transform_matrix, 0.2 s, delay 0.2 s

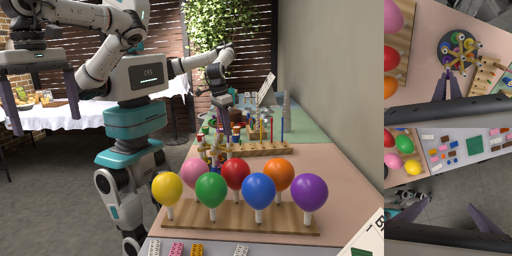R 310 -521 409, 0 0 -100, 0 -100 0, 128. L 447 118 201, 10 13 -99, -78 63 0, 10. Base. Camera 946 -825 550, -56 78 -29, 82 56 -8
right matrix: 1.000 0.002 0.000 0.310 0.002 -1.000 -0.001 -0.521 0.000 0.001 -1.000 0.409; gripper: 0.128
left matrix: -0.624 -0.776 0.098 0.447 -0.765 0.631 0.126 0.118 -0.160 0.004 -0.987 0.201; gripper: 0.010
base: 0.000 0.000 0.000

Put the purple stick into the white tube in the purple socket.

left matrix: -0.624 -0.775 0.100 0.447 -0.765 0.632 0.126 0.118 -0.160 0.002 -0.987 0.183; gripper: 0.000
